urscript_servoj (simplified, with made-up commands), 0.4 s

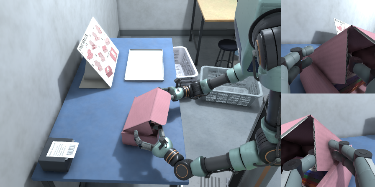R joints -22 -4 76 136 -51 -50, 419 -92 108, 85 51 12, 52 -84 -15, 4, tips 0 -10 147, 12 8 147, -12 14 148. L joints -19 4 75 137 -53 -43, 428 134 113, 81 -57 12, -59 -79 16, 51, tips 0 34 145, 12 -33 146, -12 -36 146. Torso joints 828. Base. Camera 278 776 877, 18 -74 -65, -98 -22 -2
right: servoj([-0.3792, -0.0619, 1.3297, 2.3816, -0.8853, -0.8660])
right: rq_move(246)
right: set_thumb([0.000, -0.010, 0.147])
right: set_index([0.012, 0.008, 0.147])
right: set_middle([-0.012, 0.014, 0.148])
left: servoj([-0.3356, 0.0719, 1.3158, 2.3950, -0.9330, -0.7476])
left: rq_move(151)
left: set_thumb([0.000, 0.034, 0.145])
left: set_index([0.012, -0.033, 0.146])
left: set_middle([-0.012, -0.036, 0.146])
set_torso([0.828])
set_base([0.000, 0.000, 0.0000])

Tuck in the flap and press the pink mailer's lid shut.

right: servoj([-0.3740, -0.0589, 1.3223, 2.3756, -0.8904, -0.8617])
right: rq_move(255)
right: set_thumb([0.000, -0.004, 0.145])
right: set_index([0.012, 0.005, 0.146])
right: set_middle([-0.012, 0.008, 0.146])
left: servoj([-0.3729, 0.0760, 1.3416, 2.4061, -0.9402, -0.7592])
left: rq_move(149)
left: set_thumb([0.000, 0.035, 0.145])
left: set_index([0.012, -0.034, 0.146])
left: set_middle([-0.012, -0.035, 0.146])
